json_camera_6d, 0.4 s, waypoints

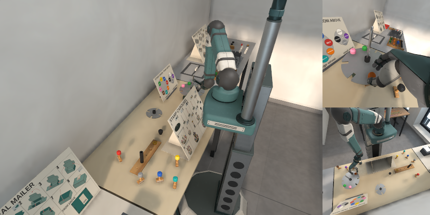R 267 -121 1826, -42 57 70, 44 -55 71, 35, tips 15 22 125, 24 72 126, 6 72 125. Base. Camera 1139, 1 -79 -61
{"arm": {"position": [0.267, -0.121, 1.826], "rotation": [-0.793, -0.609, 0.018, 0.437, -0.548, 0.713], "gripper": 0.035, "thumb": [0.015, 0.022, 0.125], "index": [0.024, 0.072, 0.126], "middle": [0.006, 0.072, 0.125]}, "base": [0.000, 0.000, 0.000]}

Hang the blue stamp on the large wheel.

{"arm": {"position": [0.256, -0.167, 1.763], "rotation": [-0.827, -0.562, -0.002, 0.384, -0.566, 0.730], "gripper": 0.044, "thumb": [0.015, 0.017, 0.124], "index": [0.024, 0.076, 0.125], "middle": [0.006, 0.076, 0.125]}, "base": [0.000, 0.000, 0.000]}
